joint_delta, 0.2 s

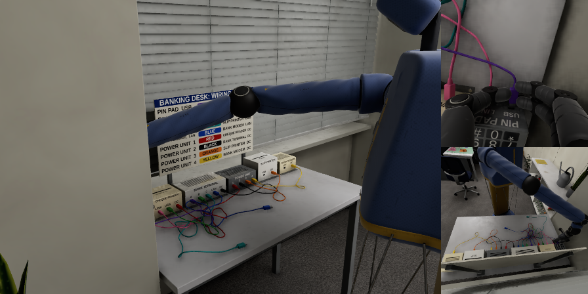R joints 88 -11 -123 34 -66 27 68, 983 136 33, 0 4 -100, 28 96 4, 7, tips 0 -17 160, 15 10 162, -15 14 162. Torso joints 740. Camera 117 1081 721, 44 -85 -29, -89 -45 -2

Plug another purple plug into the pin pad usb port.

R502515517520509488509493t500519488i500485490m500484491
